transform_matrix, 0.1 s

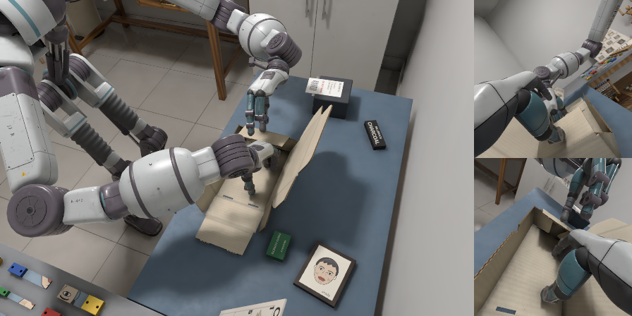R 723 -144 23, 8 0 -100, 15 99 1, 81, tips 21 7 153, 30 110 155, 6 105 154. L 686 -61 135, 12 -64 -76, 2 77 -64, 52, tips 21 -9 154, 21 -109 155, 9 -54 93. Base. Camera 973 -712 881, -31 55 -78, 91 40 -8
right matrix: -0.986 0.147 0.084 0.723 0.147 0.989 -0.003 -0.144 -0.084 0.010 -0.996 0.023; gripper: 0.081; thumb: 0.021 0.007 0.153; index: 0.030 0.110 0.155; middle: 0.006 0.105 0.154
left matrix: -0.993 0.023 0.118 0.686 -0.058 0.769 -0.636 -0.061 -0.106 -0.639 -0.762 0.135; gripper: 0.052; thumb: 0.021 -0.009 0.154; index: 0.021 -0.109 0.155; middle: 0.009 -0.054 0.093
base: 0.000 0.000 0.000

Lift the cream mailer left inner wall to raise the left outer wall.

right matrix: -0.984 0.159 0.078 0.722 0.159 0.987 0.000 -0.146 -0.077 0.012 -0.997 -0.003; gripper: 0.051; thumb: 0.032 0.027 0.153; index: 0.030 0.091 0.155
left matrix: -0.993 0.021 0.115 0.689 -0.058 0.766 -0.640 -0.062 -0.102 -0.642 -0.760 0.130; gripper: 0.054; thumb: 0.022 -0.007 0.153
base: 0.000 0.000 -0.001
